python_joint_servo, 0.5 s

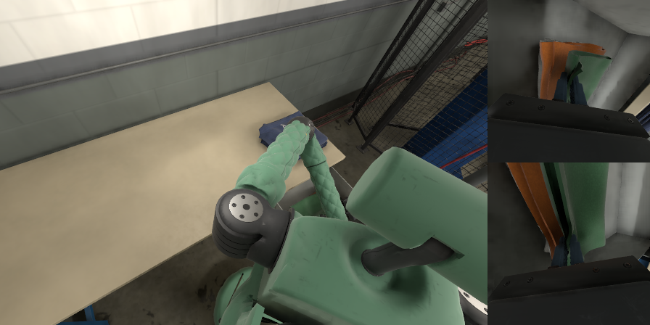R joints 64 55 -112 113 32 -28 -57, 605 -184 695, 33 46 -82, 47 67 57, 7. L joints 77 -4 -133 108 -120 91 91, 451 -75 695, 34 46 -82, 47 67 57, 8. Torso joints 757. Base. Camera -104 207 1828, 55 14 -82, 37 -92 9
right.servo_j([1.112, 0.957, -1.946, 1.980, 0.565, -0.484, -0.988])
right.gripper.move(0.007)
left.servo_j([1.349, -0.073, -2.328, 1.885, -2.093, 1.589, 1.597])
left.gripper.move(0.008)
torso.move(0.757)
base.move(0.000, 0.000, 0.000)

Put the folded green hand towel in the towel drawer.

right.servo_j([1.115, 0.976, -1.948, 1.996, 0.562, -0.481, -0.993])
right.gripper.move(0.039)
left.servo_j([1.351, -0.081, -2.317, 1.890, -2.083, 1.598, 1.599])
left.gripper.move(0.039)
base.move(0.000, 0.000, 0.001)
